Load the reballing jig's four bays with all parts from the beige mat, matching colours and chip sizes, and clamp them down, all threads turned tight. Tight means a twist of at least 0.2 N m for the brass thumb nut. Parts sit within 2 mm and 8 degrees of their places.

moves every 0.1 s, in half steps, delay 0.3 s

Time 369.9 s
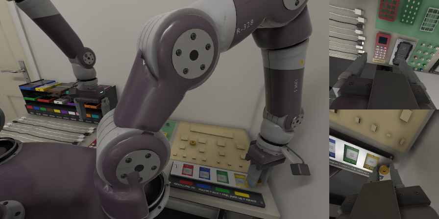C526 R573601333500600501594500534032e538486319 L434576382500600501598500479094e410466343

R497498500499596499500
R497498500500606500500
R497498500500610500500
R497498500500608500500
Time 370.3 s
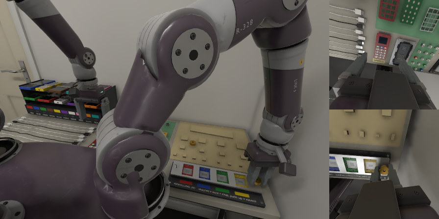C526 R573601333501600500600499494025e538486319 L434576382500600501598500479094e410466343

R497498500500608500500
R497498500500610500500
R497498500500610500500
R497498500500608500500
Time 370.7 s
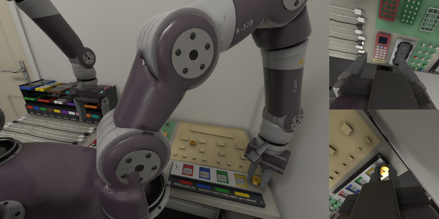C526 R573601333501600500566500425025e537486319 L434576382500600501598500479094e410466343

R497498500500608500500
R497498500499608501500
R497498500499608501500
R497498500500608500500
